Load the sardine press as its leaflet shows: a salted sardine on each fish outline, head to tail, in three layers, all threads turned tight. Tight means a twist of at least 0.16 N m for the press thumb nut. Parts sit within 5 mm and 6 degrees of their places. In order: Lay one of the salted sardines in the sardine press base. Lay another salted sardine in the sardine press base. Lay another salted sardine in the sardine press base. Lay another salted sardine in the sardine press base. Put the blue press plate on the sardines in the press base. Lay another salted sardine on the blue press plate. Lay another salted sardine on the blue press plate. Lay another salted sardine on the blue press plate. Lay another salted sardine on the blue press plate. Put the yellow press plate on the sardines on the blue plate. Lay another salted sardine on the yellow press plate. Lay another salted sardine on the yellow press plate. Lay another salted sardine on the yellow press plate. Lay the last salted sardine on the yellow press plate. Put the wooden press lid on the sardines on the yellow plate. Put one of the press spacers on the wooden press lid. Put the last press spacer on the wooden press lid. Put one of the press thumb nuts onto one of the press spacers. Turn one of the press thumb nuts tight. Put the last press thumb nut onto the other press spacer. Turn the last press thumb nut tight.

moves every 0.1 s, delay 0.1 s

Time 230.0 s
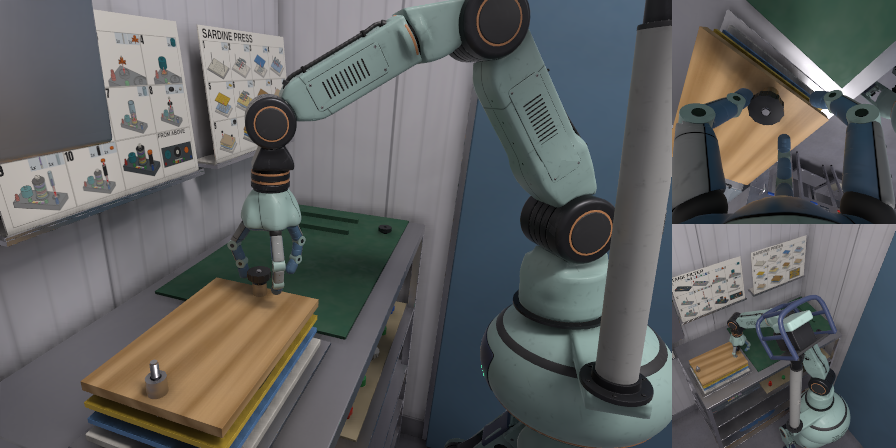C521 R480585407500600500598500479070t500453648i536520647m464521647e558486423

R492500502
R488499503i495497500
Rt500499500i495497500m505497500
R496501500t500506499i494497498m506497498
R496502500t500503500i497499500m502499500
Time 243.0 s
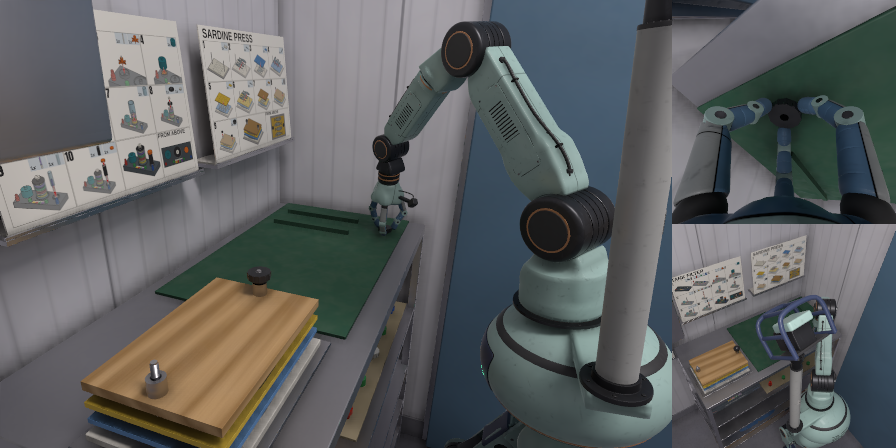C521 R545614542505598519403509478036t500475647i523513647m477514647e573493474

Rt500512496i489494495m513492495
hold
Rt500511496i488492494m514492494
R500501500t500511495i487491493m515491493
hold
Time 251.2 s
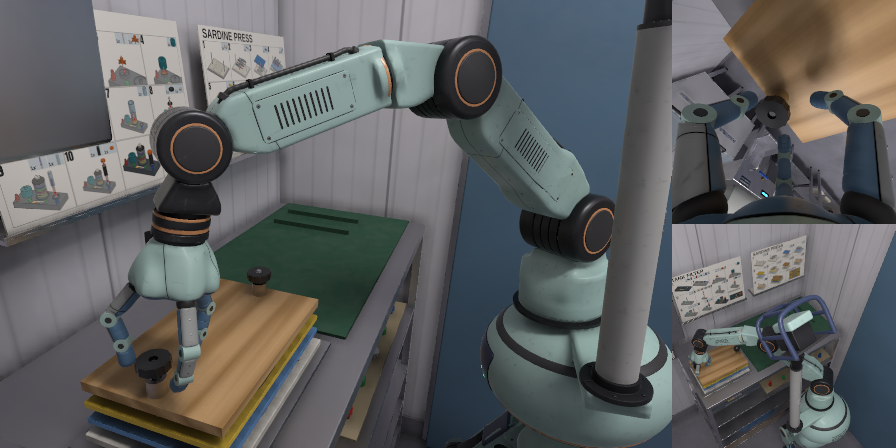C521 R458584350484598488598517511067t500458646i536521646m464521647e542505398

R506501502504500502500
R506502510
R507501516t500505500
R510500516t500506500
R514500510t500507499
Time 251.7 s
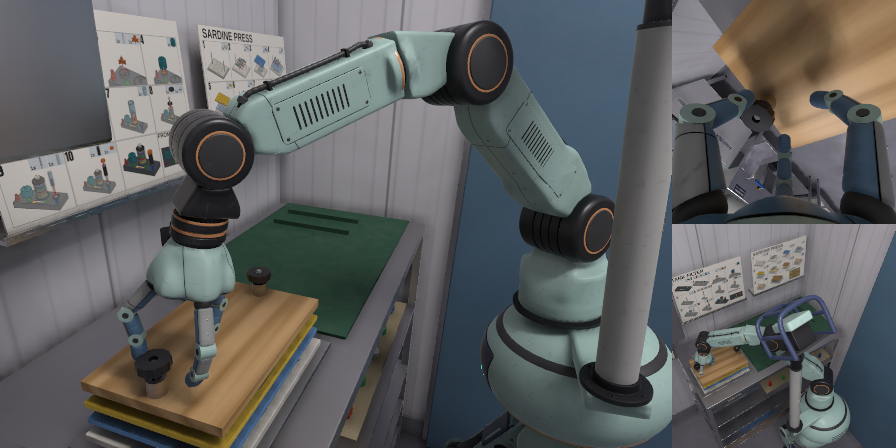C521 R461585355482598493597519511068t500456647i536521646m464521647e546501400

R515500502
R515500495
R513500488t500501500
R509500482
R502500478t500497501
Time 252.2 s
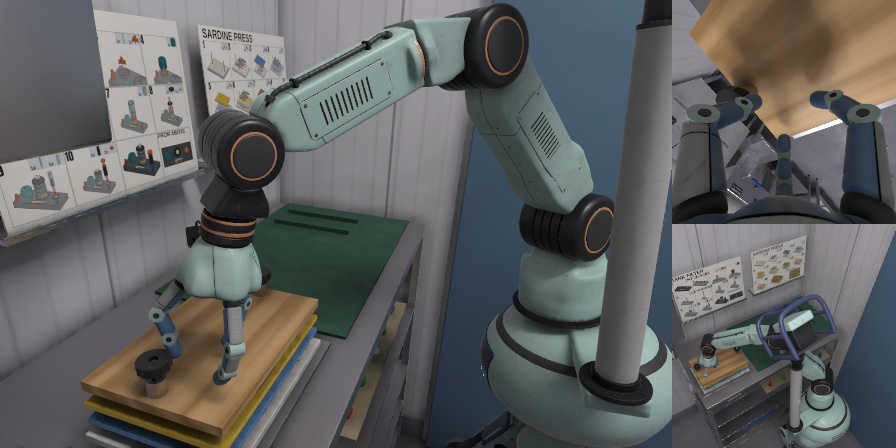C521 R469585354482598493598519511063t500465646i536521646m464521647e551496402

R495500478t500494501
R489501483t500491502
R484501490t500489502
R481501498t500486502
R481501507t500485502
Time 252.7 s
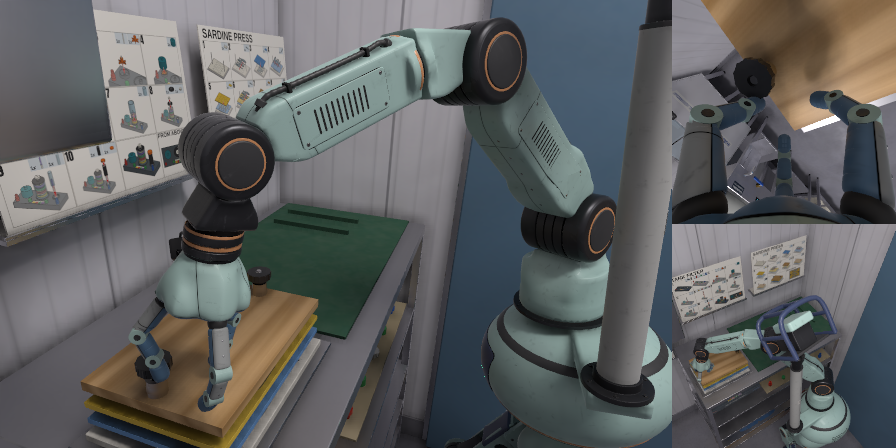C521 R466585345482598493597519512061t500467645i536521646m464521647e548500396

R483501516t500485502
R488501524t500490501
R496500524
R503500519t500503500
R509500514t500507499
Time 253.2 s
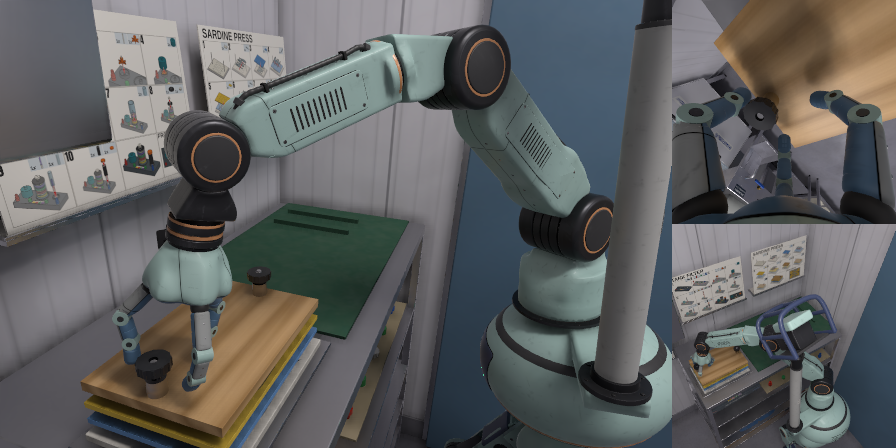C521 R460585354482598492598519512072t500450647i536521646m464521647e545502399

R513500509t500508499
R514500502
R515500495
R513500488t500502500
R510500481
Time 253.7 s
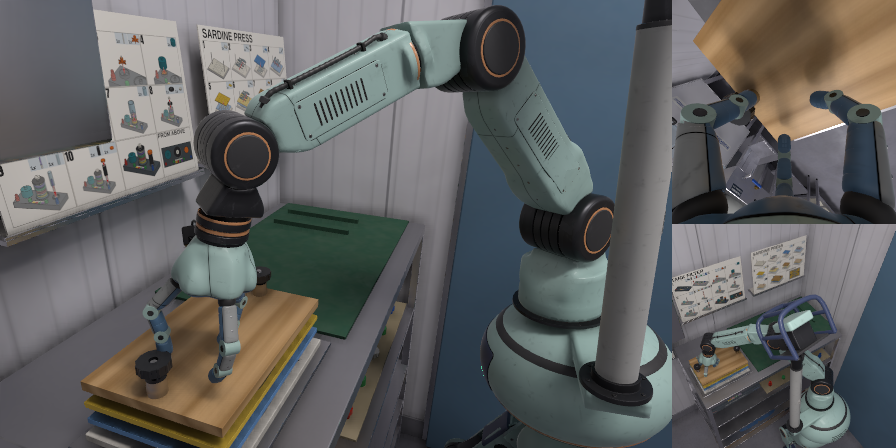C521 R467585356482598493598519510068t500457646i536521646m464521647e550496402

R504500475
R496501475
R488501483t500493502
R483501490t500490502
R481501498t500487502
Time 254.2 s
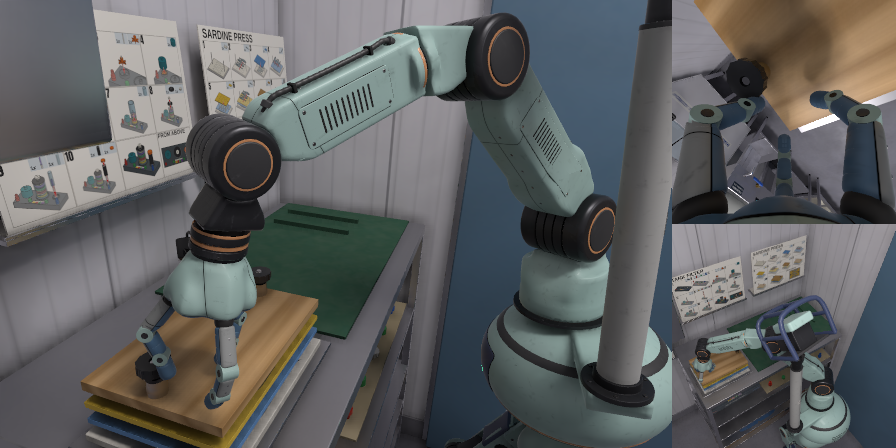C521 R467585346482598493598519511060t500468645i536521646m464521647e549499397

R481501506t500484503
R483501516t500484502
R487501524t500489501
R496500524t500497500
R504500519t500503500
